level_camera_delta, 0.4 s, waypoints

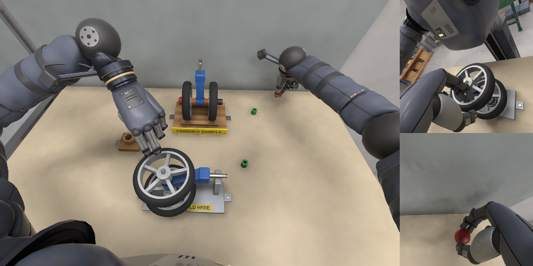R 328 479 575, 1 100 0, 64 0 77, 24, tips 15 29 124, 23 68 125, 6 67 125, -9 40 61, -21 40 56. L -121 340 224, 7 99 -7, -59 10 80, 24, tips 15 -27 124, 24 -66 125, 6 -67 126, -10 -41 65, -22 -40 58. Base. Camera 527, 0 80 60, 100 0 0

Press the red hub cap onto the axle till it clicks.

R441466441500470501485t501508498i499496499m500496499r500500496l500501497 L455490551502469502501t500500500i500501500m500500500r500501501l500500501 B500500500
